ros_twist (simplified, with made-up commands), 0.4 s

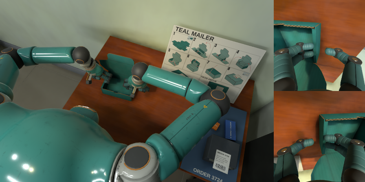R 441 -80 806, 14 16 -98, -9 99 14, 25, tips 0 -22 130, 12 19 127, -12 21 130. L 434 104 807, 14 -18 -97, -3 98 -19, 26, tips 0 22 129, 12 -21 131, -12 -21 131. Base. Camera 22 -250 1644, 43 17 -89, 34 -94 -1

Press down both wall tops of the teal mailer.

right_twist: {linear: {x: 0.002, y: -0.002, z: 0.007}, angular: {x: -0.43, y: -0.02, z: 0.01}}
right_gripper: {position: 0.035}
right_thumb: {thumb_x: 0.000, thumb_y: 0.000, thumb_z: 0.000}
right_index: {index_x: 0.000, index_y: 0.000, index_z: 0.000}
right_middle: {middle_x: 0.000, middle_y: 0.002, middle_z: 0.003}
left_twist: {linear: {x: 0.000, y: 0.000, z: 0.000}, angular: {x: 0.00, y: 0.00, z: 0.00}}
left_gripper: {position: 0.032}
left_thumb: {thumb_x: 0.000, thumb_y: 0.000, thumb_z: 0.000}
left_index: {index_x: 0.000, index_y: 0.000, index_z: 0.000}
left_middle: {middle_x: 0.000, middle_y: 0.000, middle_z: 0.000}
cmd_vel: {linear: {x: 0.000, y: 0.000}, angular: {z: 0.000}}
